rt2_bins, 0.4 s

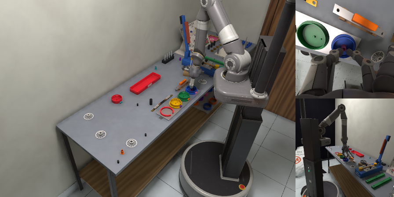R 285 -272 875, 5 -10 -99, -18 -98 9, 7, tips 0 -17 176, 30 125 157, 0 14 178, -30 124 157. Base. Camera 355 1282 1949, 14 -77 -62, -98 -18 0

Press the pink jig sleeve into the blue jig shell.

0 129 128 126 128 128 128 255 128 132 127 128 128 128 128 123 127 128 128 128 128 128 128
